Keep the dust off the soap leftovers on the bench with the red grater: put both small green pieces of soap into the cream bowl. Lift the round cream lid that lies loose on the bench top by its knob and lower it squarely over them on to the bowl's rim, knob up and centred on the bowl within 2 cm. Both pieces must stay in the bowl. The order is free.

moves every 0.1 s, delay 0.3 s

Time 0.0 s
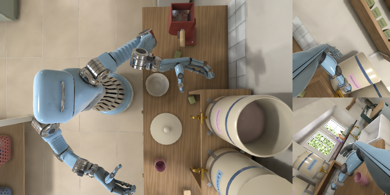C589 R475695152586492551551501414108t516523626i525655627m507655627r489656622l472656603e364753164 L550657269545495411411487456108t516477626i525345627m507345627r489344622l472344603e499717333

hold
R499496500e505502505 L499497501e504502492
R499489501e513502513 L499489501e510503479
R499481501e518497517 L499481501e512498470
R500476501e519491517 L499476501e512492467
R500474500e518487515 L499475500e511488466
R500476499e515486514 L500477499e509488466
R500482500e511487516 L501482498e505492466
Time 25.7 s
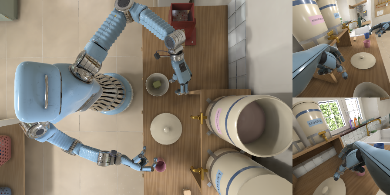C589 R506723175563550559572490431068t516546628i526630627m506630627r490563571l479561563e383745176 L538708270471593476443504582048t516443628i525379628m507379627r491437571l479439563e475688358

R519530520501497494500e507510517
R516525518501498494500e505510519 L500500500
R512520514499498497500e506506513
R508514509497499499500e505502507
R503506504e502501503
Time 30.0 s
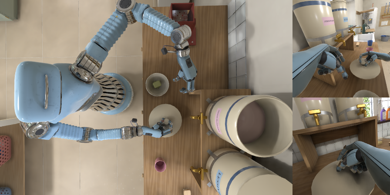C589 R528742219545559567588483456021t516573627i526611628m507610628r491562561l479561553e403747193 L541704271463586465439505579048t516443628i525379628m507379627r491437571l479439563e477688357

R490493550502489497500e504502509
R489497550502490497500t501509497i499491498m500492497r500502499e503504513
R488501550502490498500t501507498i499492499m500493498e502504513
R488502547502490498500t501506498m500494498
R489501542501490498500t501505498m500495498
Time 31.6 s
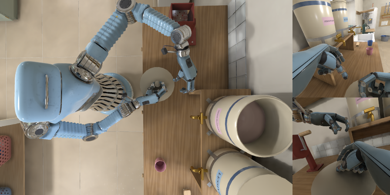C589 R515735273517553583597477495019t516572627i526608627m507607627r491565558l478562551e410745198 L541704271463586465439505579048t516443628i525379628m507379627r491437571l479439563e477688357

R500510501
R499509500499500499500
R499507500
hold
hold
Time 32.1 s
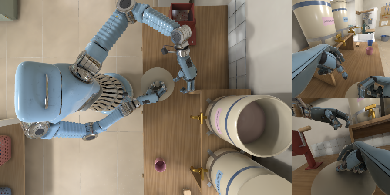C589 R515741274518555582597474496019t516572627i526608627m507607627r491565558l478562551e409746199 L541704271463586465439505579048t516443628i525379628m507379627r491437571l479439563e477688357

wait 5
Rt500502500i500498499m500499499
Rt500499500i500499500m500499500
Rt500497500i500502500m500502500
Rt500496500i500505500m500504500
Rt500492500i500511500m500511500r500500502l500500502
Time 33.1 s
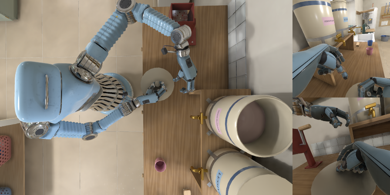C589 R515742274518555581596474496020t516571627i526608627m506607627r491565558l478562551e408747199 L541704271463586465439505579048t516443628i525379628m507379627r491437571l479439563e477688357

Rt501482499i500517500m500517500r500496505l500500504
Ri500511500m500519499r500498508l501499504
Rt501492499m500509500r500499505l502499507
Rt500501499m500501500r500500504l501500504
R499501500r500500503l500501503
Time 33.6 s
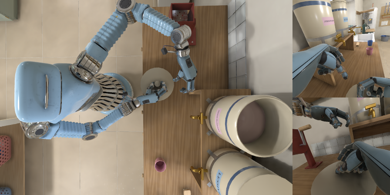C589 R515742274519555581596474496041t516561629i526619628m506617627r491564560l478562553e408746199 L541704271463586465439505579048t516443628i525379628m507379627r491437571l479439563e477688357

R499494494l501500502
R500481484500500502500r500500503l501500502
R499471477499500504500r500500503
R496466474499500506500l501500502e511480471
R495466476499500504500r500501502
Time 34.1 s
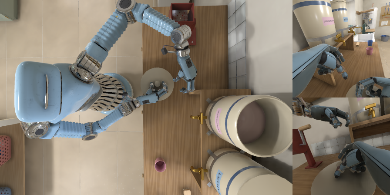C589 R515741273519555581596474496056t516553628i526625627m506625627r491562567l479562560e408746198 L541704271463586465439505579048t516443628i525379628m507379627r491437571l479439563e477688357

R497469480499501498500
R499473484499501494500
R499478487
R499484491499500498500r499500501
R499493496
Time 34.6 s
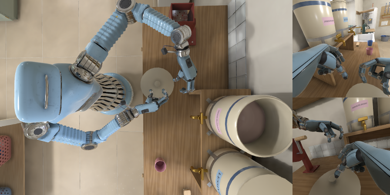C589 R514724260517557580598479495056t516553628i526625627m506625627r491563571l480561562e412738186 L541704271463586465439505579048t516443628i525379628m507379627r491437571l479439563e477688357

hold
hold
hold
hold
hold
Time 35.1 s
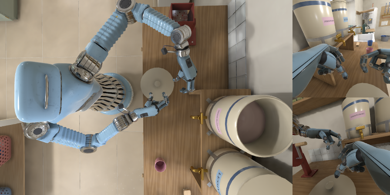C589 R514718256519558579597474495056t516553628i526625627m506625627r490563572l479561562e413736183 L541704271463586465439505579048t516443628i525379628m507379627r491437571l479439563e477688357

hold
hold
hold
hold
hold
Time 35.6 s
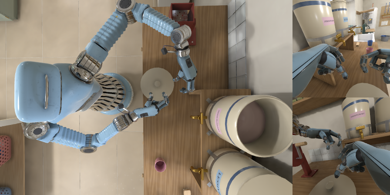C589 R514718256519558579597474495056t516553628i526625627m506625627r490563572l479561562e413736183 L541704271463586465439505579048t516443628i525379628m507379627r491437571l479439563e477688357

hold
hold
hold
hold
hold
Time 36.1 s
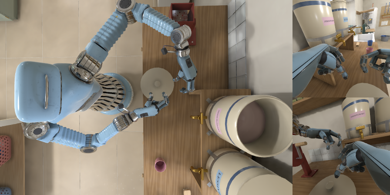C589 R514718256519558579597474495056t516553628i526625627m506625627r490563572l479561562e413736183 L541704271463586465439505579048t516443628i525379628m507379627r491437571l479439563e477688357

done
